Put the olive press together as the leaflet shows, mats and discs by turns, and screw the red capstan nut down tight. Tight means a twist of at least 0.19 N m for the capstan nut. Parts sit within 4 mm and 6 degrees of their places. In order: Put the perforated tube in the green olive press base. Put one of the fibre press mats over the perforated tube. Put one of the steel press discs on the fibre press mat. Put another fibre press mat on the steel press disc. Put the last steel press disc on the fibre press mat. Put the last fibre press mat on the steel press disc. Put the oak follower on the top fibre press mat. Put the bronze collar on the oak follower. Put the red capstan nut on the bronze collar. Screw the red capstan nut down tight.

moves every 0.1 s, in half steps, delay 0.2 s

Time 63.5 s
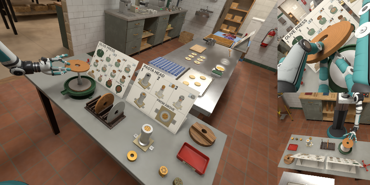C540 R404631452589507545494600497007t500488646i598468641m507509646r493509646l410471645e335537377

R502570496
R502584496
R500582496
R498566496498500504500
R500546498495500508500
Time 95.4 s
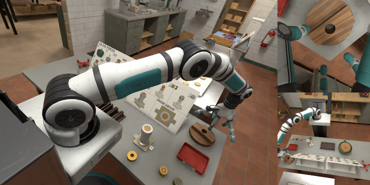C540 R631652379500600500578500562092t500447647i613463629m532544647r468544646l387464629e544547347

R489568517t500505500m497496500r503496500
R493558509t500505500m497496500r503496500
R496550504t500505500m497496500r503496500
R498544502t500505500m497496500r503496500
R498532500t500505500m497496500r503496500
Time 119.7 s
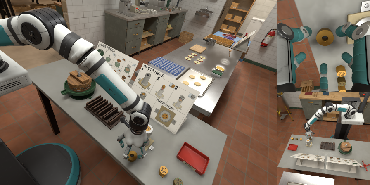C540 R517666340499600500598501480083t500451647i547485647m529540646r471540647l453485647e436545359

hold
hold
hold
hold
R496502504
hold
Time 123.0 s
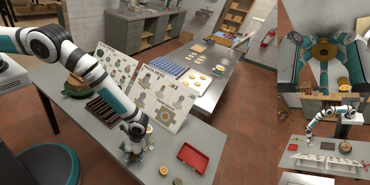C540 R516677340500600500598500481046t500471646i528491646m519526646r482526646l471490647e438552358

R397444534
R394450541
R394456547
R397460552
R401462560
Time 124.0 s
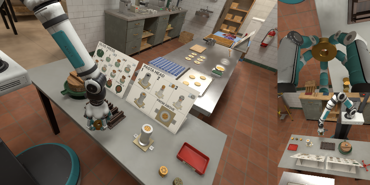C540 R468651363501600500598499480046t500471646i528491646m519526646r482526646l471490647e410505371

R422470588
R426472590
R430472595
R434472597
R439474601
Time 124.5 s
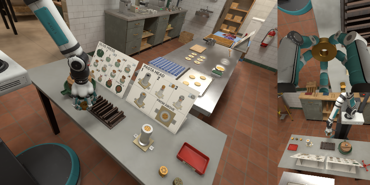C540 R447642386501600499598499480046t500471646i528491646m519526646r482526646l471490647e393494381

R443476604
R445476606
R451478608i483507492m488485492r510483492
R455480611
R460482615
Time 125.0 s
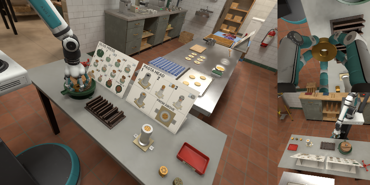C540 R430636413501600499598499480046t500471646i528491646m519526646r482526646l471490647e378489389

R466486618
R468490616
R475494606
R482500593
R488502567
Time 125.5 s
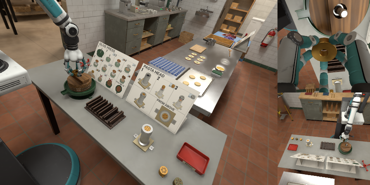C540 R419631445501600499598499481046t500472646i528491646m518527646r481526646l471490647e374490400

R494502544
R498500520
hold
hold
hold
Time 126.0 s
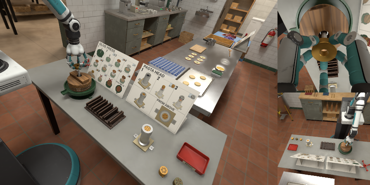C540 R417632458500600499598499481046t500472646i528491646m518527646r481526646l471490647e376492406

hold
hold
R502500496
hold
hold
Ri483506492m489484492l518508491
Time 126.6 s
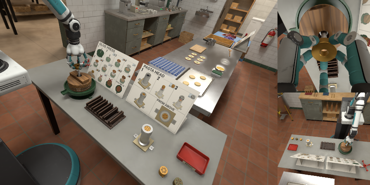C540 R417632458500600500598500481046t500472646i528491646m518527646r481526646l471490647e376492406

hold
R500504498
R498512498
R498520498
R498526498
R498530498
R500534500
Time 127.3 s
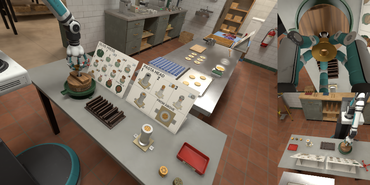C540 R417635458500600500598500481046t500472646i528491646m518527646r481526646l471490647e378494408

R500536500
R500540498
R500534498
R500524498
R500514498
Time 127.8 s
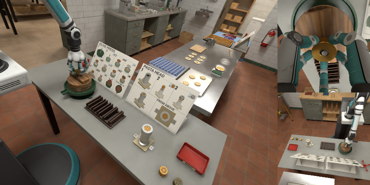C540 R417645458500600500598500481046t500472646i528491646m518527646r481526646l471491646e382498414

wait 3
Rt500506497i491503496m494492496r505491496l509504496
Rt500500501i499500500m500499500r500499500l501500500
R500498498t500499500i501500500m500501500r500501500l499500500
R498496498m500501500
R498486498t500500499i500500499r500500499l500500499
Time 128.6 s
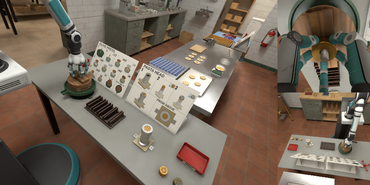C540 R417647458500600500598500481047t500471647i529491646m519527646r481527647l470490647e383499415

R498472502t500499500i501500500m501500500r499500500l499500500
R487450513500494500500t500495500i504499500m503503500r497503500l495499500
R473436532500488500500t500490500i508497500m505506500r495506500l492498500
R454448566500482500500t500489500i510496500m506508500r494508500l490497500
R444476598500478500500t500489500i511496500m507509500r493509500l490496500
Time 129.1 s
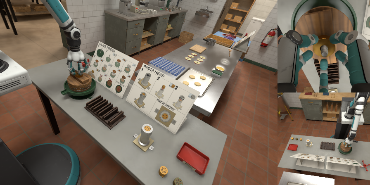C540 R416641459500600500598500482052t500468647i531490646m520529647r480529647l468490647e380496412

R446506616500476502500t500489500i511496500m507509500r493509500l489496500
R456524621500476502500t500489500i511497500m507509500r493510500l489496500
R468534624500476502500t500489500i511497500m507509500r493510500l489497500
R476538624502476500500r496506500l493498500
R482542625502478500500m502502500r498502500
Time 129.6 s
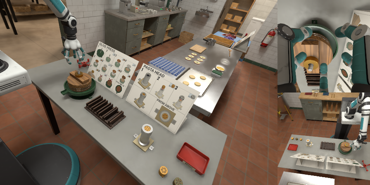C540 R403636484500600499600500502086t500450647i547485647m530542647r470541647l453484647e374499421

R488544625502478500500i502499500
R494548626502476500500
R498552622502476500500
R502554617502478502500
R507556607504478500500
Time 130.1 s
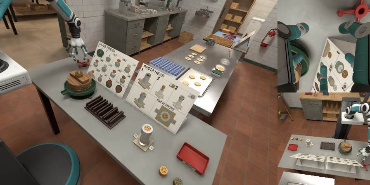C540 R398647518500600499597500523099t500443647i554483647m534547647r466547647l446483647e375519444

R509558591504480500500
R508558571502484500500
R508546547502488500500
R506532527502492500500
R503514512
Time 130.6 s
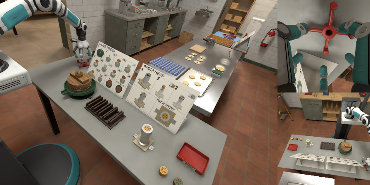C540 R399661545500600499591501541099t500443647i554482647m534547647r466547647l446483647e376548460

R502506502
hold
R502500496
hold
hold
